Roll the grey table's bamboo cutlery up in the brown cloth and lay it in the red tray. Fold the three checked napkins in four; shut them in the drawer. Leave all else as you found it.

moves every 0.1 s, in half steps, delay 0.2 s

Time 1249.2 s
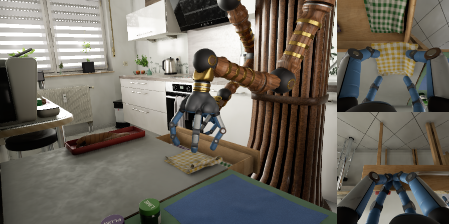C513 R534599548439564454506446416004t500488678i513500678m500511678r487500678e644502644 L519571438481597485597517484103t500562679i561500679m500439679r438500679e624529496

L530498521488500516500
L528500520488500518500
L527502518488500518500
L523502517488502516500
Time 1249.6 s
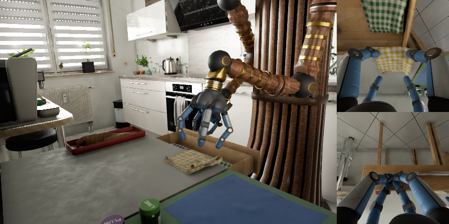C513 R534599548439564454506446416004t500488678i513500678m500511678r487500678e644502644 L525570442470593477595526483103t500562679i561500679m500439679r438500679e639533493

L519504514488502516500
L517510514488500516500
L518514512488500518500
L516518512486500517500e557494461
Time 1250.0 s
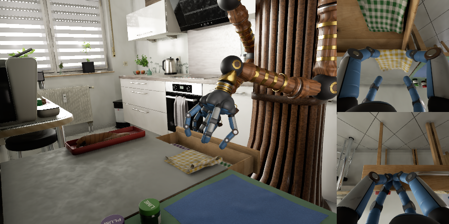C513 R534599548439564454506446416004t500488678i513500678m500511678r487500678e644502644 L529570444458585469591537479103t500562679i561500679m500439679r438500679e657535485

L514522511486500516500
L510524508488500516500
L509526508488502518500
L505530505491502514500
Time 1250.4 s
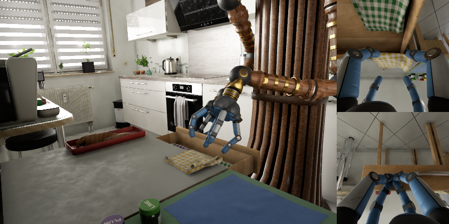C513 R534599548439564454506446416004t500488678i513500678m500511678r487500678e644502644 L532574446448576460586546476104t500562679i561500679m500438679r438500679e671534476

L502532502492500510500
L500532502494500509500
L500530502494500507500
L498524500
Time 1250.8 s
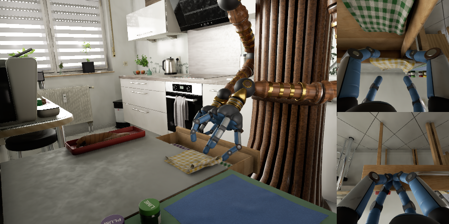C513 R534599548439564454506446416004t500488678i513500678m500511678r487500678e644502644 L532580446441567455581552472104t500562679i561500679m500438679r438500679e678532473

L498518500497500503500
hold
hold
hold
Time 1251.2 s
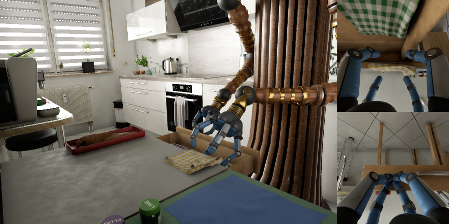C513 R534599548439564454506446416004t500488678i513500678m500511678r487500678e644502644 L531585446439564454579554471104t500562679i561500679m500439679r438500679e679532473

hold
L498502502
L494502499
L493502496
L493504496
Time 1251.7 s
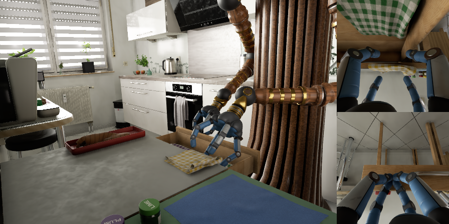C513 R534599548439564454506446416004t500488678i513500678m500511678r487500678e644502644 L531585445438564454579554471104t500562679i561500679m500438679r438500679e679532473

L493504496500502498500
L493502496
L493502496
L493502496
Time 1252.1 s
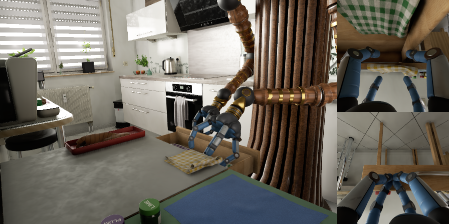C513 R534599548439564454506446416004t500488678i513500678m500511678r487500678e644502644 L529585444439565454579554470104t500562679i561500679m500438679r438500679e677533474

L493502496
L493502496
L493502494
L491502494
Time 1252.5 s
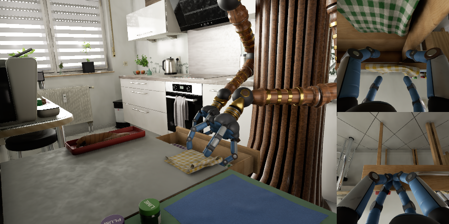C513 R534599548439564454506446416004t500488678i513500678m500511678r487500678e644502644 L527586443439565455579554470104t500562679i561500679m500438679r438500679e675533475

L491500496
L492500498
L492500498
L491500496
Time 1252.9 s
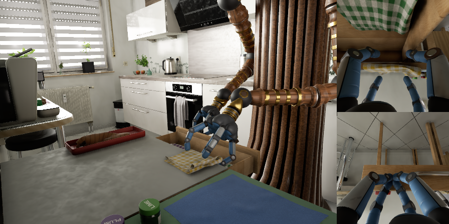C513 R534599548439564454506446416004t500488678i513500678m500511678r487500678e644502644 L525586441439565454579554470104t500562679i561500679m500438679r438500679e673533476

L493502494
L493502496
L493500496
L493500496
